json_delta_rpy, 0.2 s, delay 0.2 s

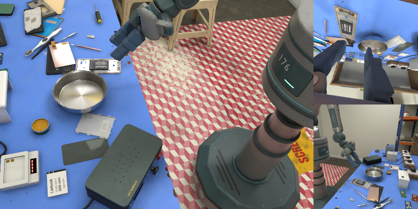R 635 -155 120, 66 0 -75, 9 99 8, 51. Camera 744 438 643, -25 -58 -77, -96 28 10

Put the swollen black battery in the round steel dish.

{"arm": {"position": {"x": 19.7, "y": -20.1, "z": -30.1}, "rotation": {"roll": -0.2, "pitch": -1.6, "yaw": 0.2}}}
